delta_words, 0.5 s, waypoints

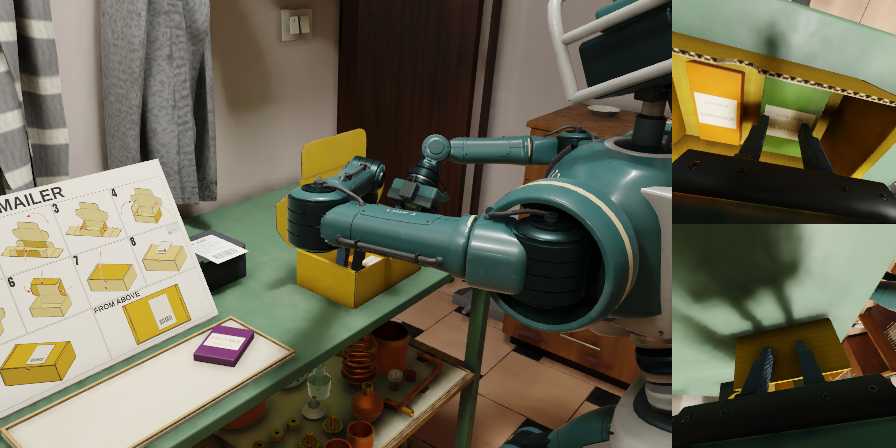R 148 548 1256, -39 79 -48, 77 0 -64, 32. L 38 567 1126, -11 99 9, -65 0 -76, 40. Base. Camera 1359, 1 38 92, 100 -2 0

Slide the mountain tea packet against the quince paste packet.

R right 9 up 9 away 15 tipaway 0 L right 2 up 38 away 2 tipaway 1 tipleft 1 open 3 B500500500
